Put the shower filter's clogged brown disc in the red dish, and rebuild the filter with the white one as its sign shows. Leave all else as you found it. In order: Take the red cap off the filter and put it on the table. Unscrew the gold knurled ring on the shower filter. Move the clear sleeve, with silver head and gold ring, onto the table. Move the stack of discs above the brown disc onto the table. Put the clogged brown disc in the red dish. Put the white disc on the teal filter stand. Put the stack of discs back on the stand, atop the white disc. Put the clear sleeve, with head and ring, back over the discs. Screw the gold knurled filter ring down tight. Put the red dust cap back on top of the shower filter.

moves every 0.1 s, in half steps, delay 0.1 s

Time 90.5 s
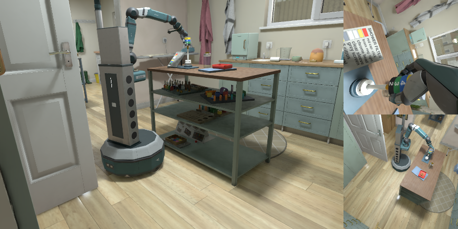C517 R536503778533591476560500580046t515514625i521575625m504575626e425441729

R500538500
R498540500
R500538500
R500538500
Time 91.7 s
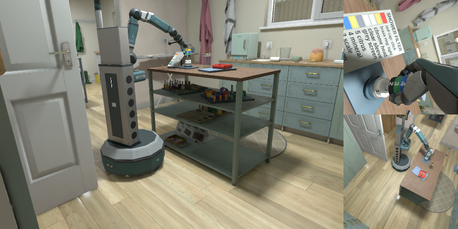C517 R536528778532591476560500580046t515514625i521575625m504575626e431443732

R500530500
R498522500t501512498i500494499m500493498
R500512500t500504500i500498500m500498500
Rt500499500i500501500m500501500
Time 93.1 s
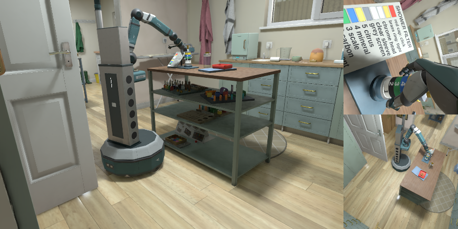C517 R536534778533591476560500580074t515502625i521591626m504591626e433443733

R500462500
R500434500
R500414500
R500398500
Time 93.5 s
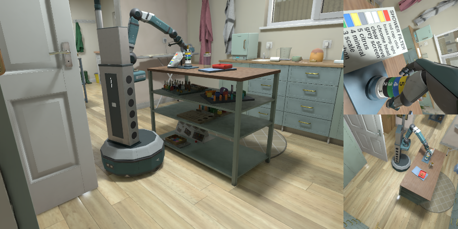C517 R536527778533591476560500580074t515502625i521591626m504591626e430443732

R500396500
R502408500
R506426499500502502500t500495500i500505500m500505500
R524452497502506504500
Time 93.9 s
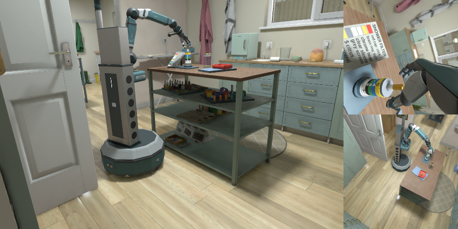C517 R536504778533591476560500580074t515502625i521591626m504591626e425441729

R543474493505512505500
R569488490509520509500
R587492488512528513500
R597496485514532512500
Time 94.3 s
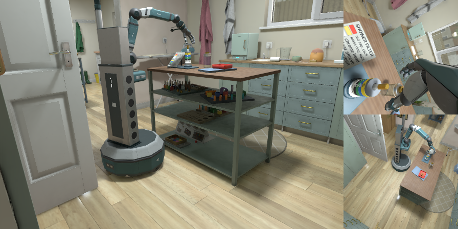C517 R544499777527593476567500574083t515497625i521596626m504596626e432443732

R595502483515532510500
R585510484515532510500
R577518485515530510500
R569530486517530508500
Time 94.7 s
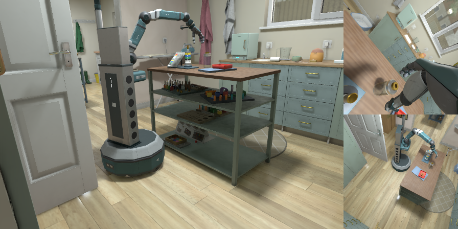C517 R564500774511598483584501555083t515497625i521596626m504596626e455452737

R561536487517532508500
R555544487519532506500
R547548490519530506500
R535546492515522504500
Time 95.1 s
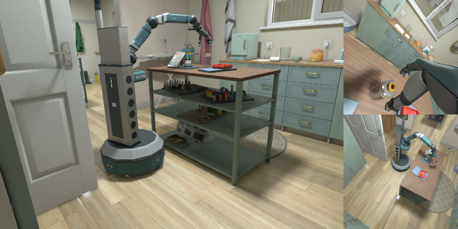C517 R575507773502600493593500537083t515497625i521596626m504596626e463459738

R523538493508514501500
R509522495504508500500
R502506498
R500498500
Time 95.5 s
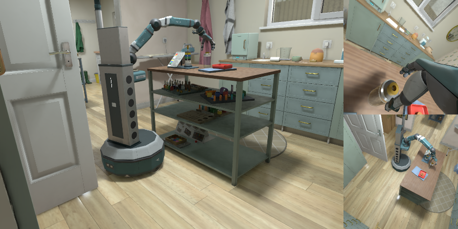C517 R581515772500600500597500525083t515497625i521596626m504596626e468462738

hold
R500504500
R498518500
R498536500500500500500
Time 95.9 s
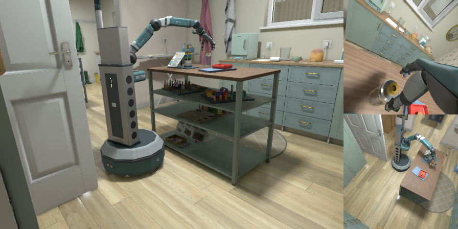C517 R581515772500600500597500525083t515497625i521596626m504596626e468462738

R500556502
R500568502t500504500i500496500m500496500
R500560500
R500540500m500496500
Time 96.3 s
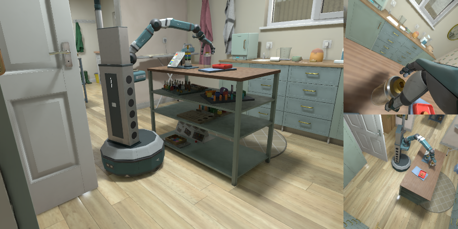C517 R581525772500600500597500525082t515498625i521595626m504596626e469463738

R500520500t500503500i500497500m500496500
Rt500501500i500499500m500499500
Rt500506500i500496500m500498499
Rt500501500i500499500m500499500
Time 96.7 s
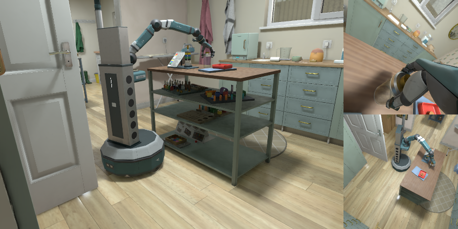C517 R581531772500600500597500525073t515503625i521590626m504591625e469463739

Rt500502500i500497500m500496500
Rt500503500i500496500m500495500
Rm500495500
Ri500496500m500495500
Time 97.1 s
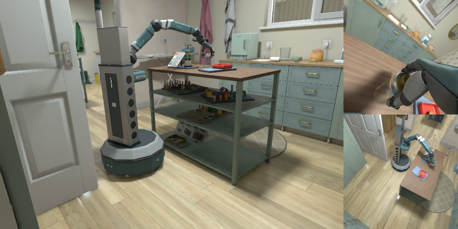C517 R581531772500600500597500525066t515506625i521587626m504586625e469463739

Rt500498500i500496500m500495500
Ri500496500m500495500
Ri500496500m500499500
Ri500495500
Rt500499500i500495500m500501500
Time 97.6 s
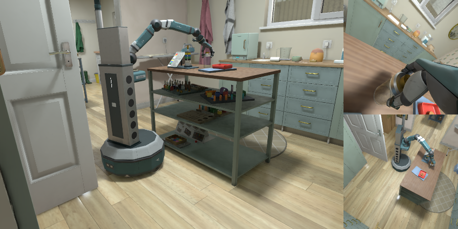C517 R581531772500600500597500525062t515504625i521581626m504582625e469463739

Rt500502500i500499500m500499500
Rt500509500i500496499m500496499
Rt501515500i500493499m500494499
Rt501516500i500491499
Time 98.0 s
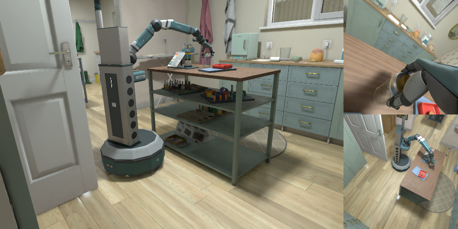C517 R581531772500600500597500525058t515506625i521579625m504580625e469463739

R500498500t501517499i500489499m500494499
R500494500
R500482500
R498464500
R494442501
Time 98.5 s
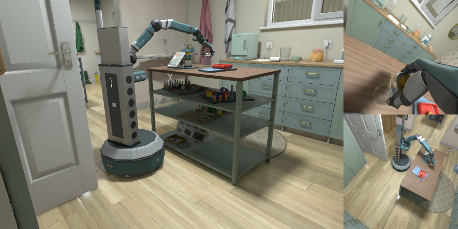C517 R581529772500600500597500525058t515507625i521579625m504580625e469463739

R490422501
R478408503500498500500
R468402504
R462400504500498500500
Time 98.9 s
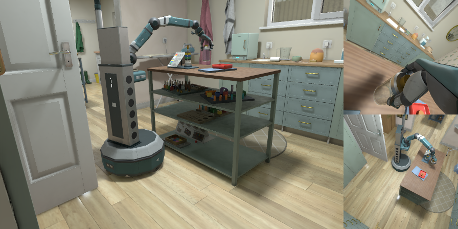C517 R577513772500600500597500526058t515507625i521579626m504580625e466460738

R462400504500498500500
R460402505500496500500
R461402507
R457406507500496500500
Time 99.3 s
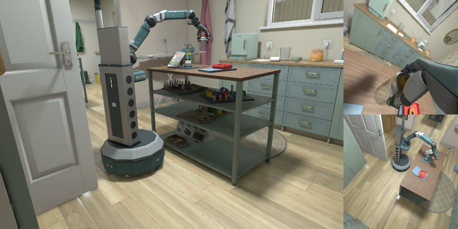C517 R568490773500600500596500528058t515507625i521579626m504580625e458454737

R451414508500496500500
R440432507500496500500
R430450508500494502500
R419472512500492502500
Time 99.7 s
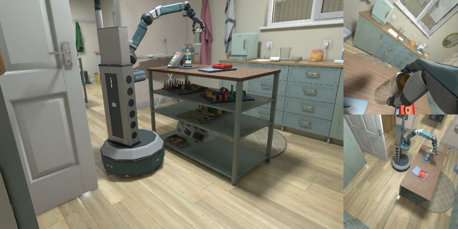C517 R556476775500600500595500531058t515507625i521579626m504580625e449449736

R415488514500492500500
R421502511500494500500
R435510510500494502500
R457524507
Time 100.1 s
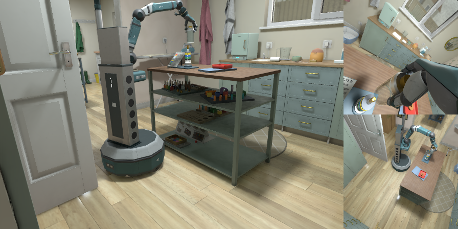C517 R540475777500600500593500536058t515507625i521579626m504580625e434443732

R474538505
R488550503500498500500
R496554502
R500548500
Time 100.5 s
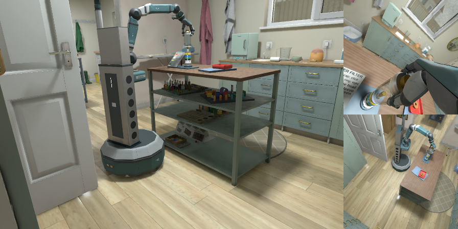C517 R537485777500600500593500537058t515507625i521579626m504580625e430442730

R500536500
R500518500
hold
hold
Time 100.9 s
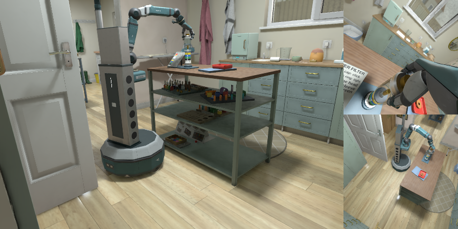C517 R537490777500600500593500537058t515507625i521579626m504580625e429442730

R500506500
R502514500498498500500
R502520500
R500524500
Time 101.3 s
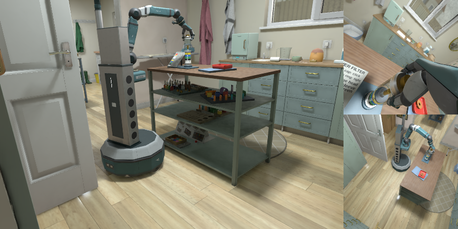C517 R537493777500600499592500538058t515507625i521579626m504580625e430442730

R500532500
R500538500
R500542500
R498542498
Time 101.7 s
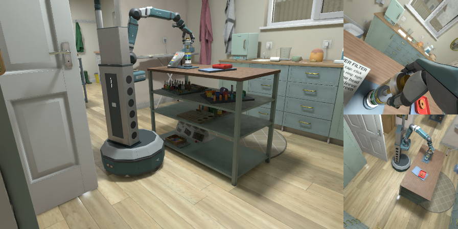C517 R537501778500600499592500538058t515507625i521579626m504580625e430442731

R498536498
R500530500
R500526500
R500528500
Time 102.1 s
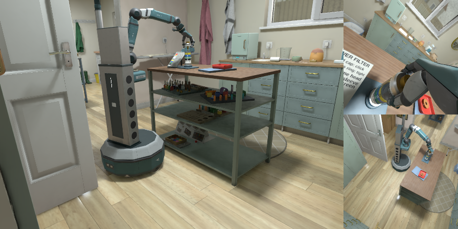C517 R537508778500600499592500538058t515507625i521579626m504580625e431443731

R500526500
R500526500
R500526500
R500526498
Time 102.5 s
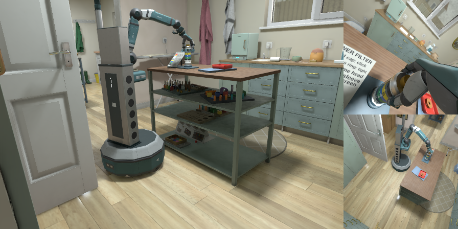C517 R537514778500600499592500538058t515507625i521579626m504580625e432443731

R500524498
R500520500t500512500i499492499m501496500
Rt500504500i500497500m500498500
Rt500499500i500501500m500501500
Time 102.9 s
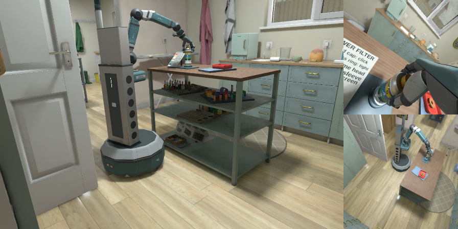C517 R537518778500600499592500538058t515506625i521579626m504580625e433443732

Rt500497500i500503500m500503500
Rt500495500i500505500m500505500
Rt500490500i500515500m500514500
Rt500494500i500513500m500512500
Rt500499500i500508500m500508500
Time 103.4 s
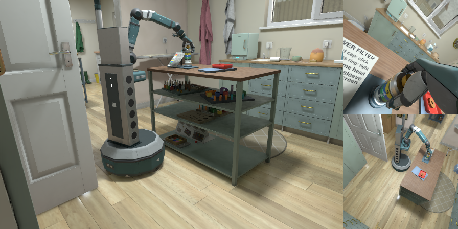C517 R537518777500600499592500538076t515498625i521590626m504589626e433443732

Rt500503500
hold
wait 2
R498484500
R498468498
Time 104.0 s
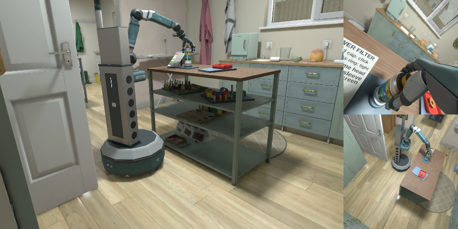C517 R537518777500600499592500538079t515500625i521594626m504594625e432443731

R500454498502502500500
R504454498
R515466494500504500500
R529482491500504500500
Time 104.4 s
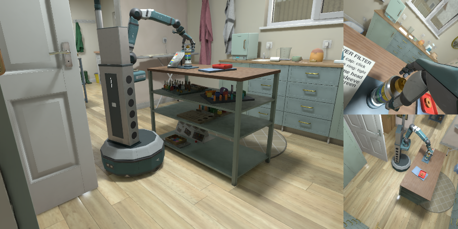C517 R538509777500600500593500537079t515500625i521594626m504594625e431443731

R537494490500504500500
R535500492500504500500
R517500510500500500500
R498500530500494500500
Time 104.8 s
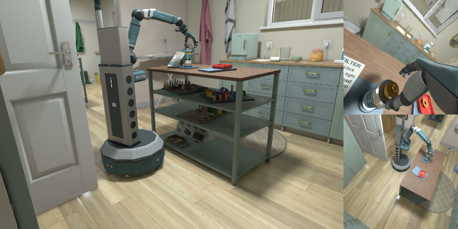C517 R544508776500600500594500534079t515500625i521594626m504594625e436444732

R491500541500492500500
R499500542500492500500t503503501
R515500539500494500500t504505501
R528500531t503507501
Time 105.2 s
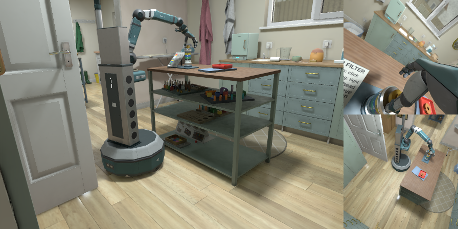C517 R543508782500600500592500539084t514495624i521594626m504594625e437445734

R536500516t501509501
R538500502500502498500t498509501
R535500486500504500500t497506500
R527500475500506500500t496503500
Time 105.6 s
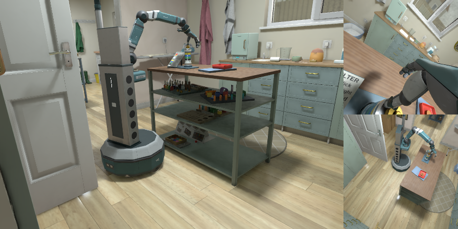C517 R551508786500600500592500539076t518503625i521594626m504594625e445448737

R516500466500508500500t497498500
R503500459502508498500t499496500
R487500461500506498500t500496500
R474500469t500495499
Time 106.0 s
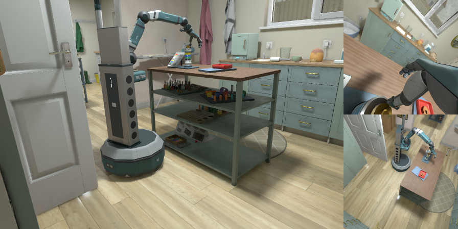C517 R554508780500600500594500535075t515504625i521594626m504594625e445448736

R464500484t500493499
R460500499500498500500t502492499
R463500514500496500500t504493499
R469500528500494500500t506495500
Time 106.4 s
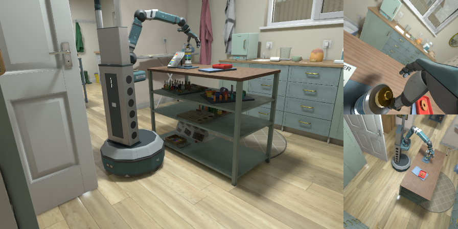C517 R547508776500600500594500535079t510500624i521594626m504594625e437444733

R482500536500492502500t507498500
R497498541500492502500t507501501
R513500539t504503501
R524502529500498500500t502505501
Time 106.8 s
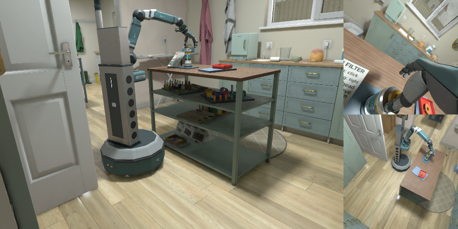C517 R543508782500600500592500539084t516494624i521594626m504594625e437445734

R534500516t500505500
R537500504500502500500t499505500
R535500488500504500500t497504500
R529500472500506500500t496502500
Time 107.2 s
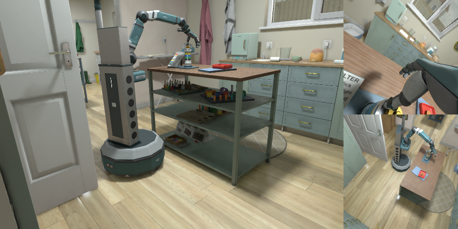C517 R551508786499600500592501539079t519500624i521594626m504594625e445448737

R516500464500508498500t496500500
R503500459500508498500t496498500
R488500463500506500500t496497500
R474500469500504500500t496495500
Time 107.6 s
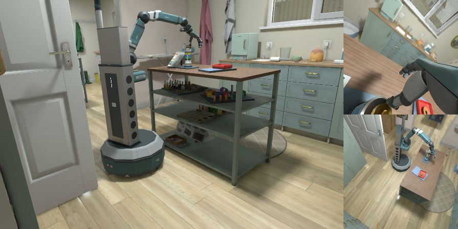C517 R554508779500600500594500534074t516504625i521594626m504594625e444447735

R464500482500500500500t498494499
R459498497t500493499
R461498515500494500500t502493499
R469500528500492500500t505495500
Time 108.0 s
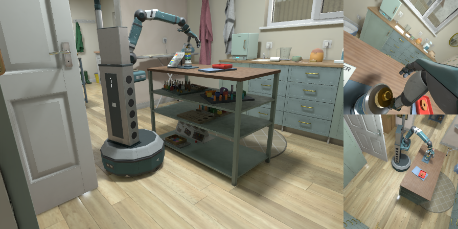C517 R547508776500600500594500534079t509500624i521594626m504594625e438445733

R480500537500492500500t507498500
R495500539500494500500t508501501
R511500539500494500500t507504501
R524502533t504505501
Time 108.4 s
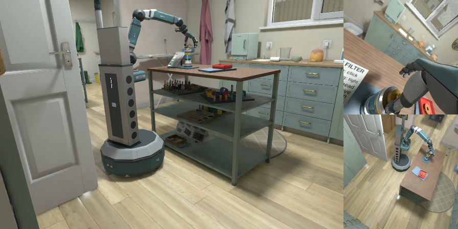C517 R543508782500600500592500539085t514494623i521594626m504594625e437445734

R534500518t501506501
R537500504500502500500t499506501
R535500488500506500500t498505500
R529500474500506500500t496504500
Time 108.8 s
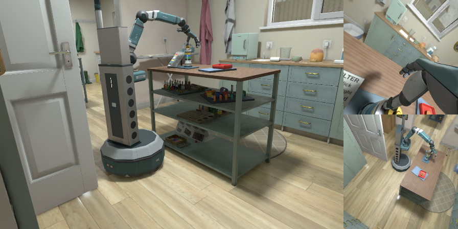C517 R550508786500600500592500539079t520500625i521594626m504594625e445448737

R516500464500508500500t495502500
R503498461500508500500t497499500
R488500463t497497500
R476500467500504498500t497494499
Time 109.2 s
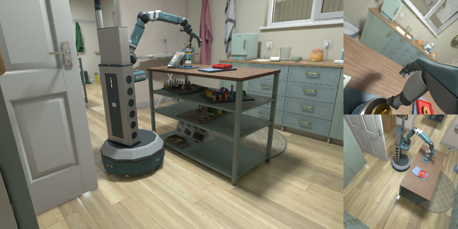C517 R553508779500600500594500534073t517505625i521594626m504594625e444447735

R465500474500502500500t498493499
R462500482t500492499
R475500491t501493499
Rt502497500
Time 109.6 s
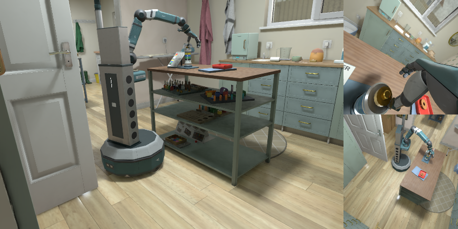C517 R548508775500600500594500533078t513501624i521594626m504594625e439445733

Rt502501500
hold
R498500502
R490500515500496500500
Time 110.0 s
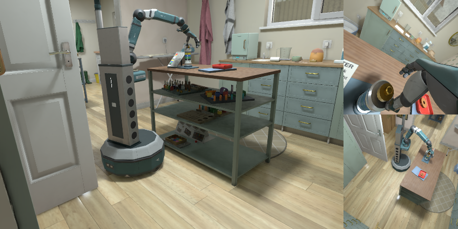C517 R547508774500600500594500533080t515499624i521594626m504594625e438445732

R481500530500492500500
R481500541500492500500
R491500543500492500500t502502501
R507500541500494500500t504504501
